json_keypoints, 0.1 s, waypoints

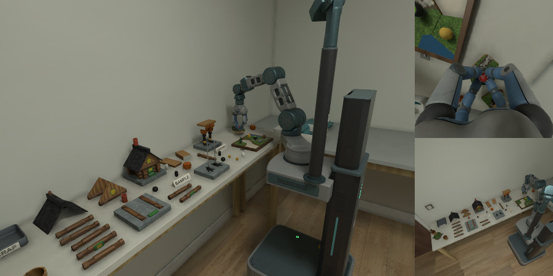R 556 -232 60, 0 0 -100, 93 -37 0, 16, tips 0 -18 156, 17 0 157, 0 17 156, -18 0 157. Base. Camera -292 1153 562, 60 -73 -34, -78 -62 -4
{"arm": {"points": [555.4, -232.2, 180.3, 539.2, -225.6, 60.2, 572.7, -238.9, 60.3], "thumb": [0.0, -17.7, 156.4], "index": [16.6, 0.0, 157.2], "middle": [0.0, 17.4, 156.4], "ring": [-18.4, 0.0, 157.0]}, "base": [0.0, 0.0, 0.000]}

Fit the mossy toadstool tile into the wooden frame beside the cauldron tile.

{"arm": {"points": [513.0, -190.8, 219.7, 502.5, -191.9, 99.7, 523.8, -188.8, 99.8], "thumb": [0.0, -7.3, 151.3], "index": [-1.3, 0.0, 148.2], "middle": [0.0, 1.7, 147.6], "ring": [-0.8, 0.0, 147.6]}}
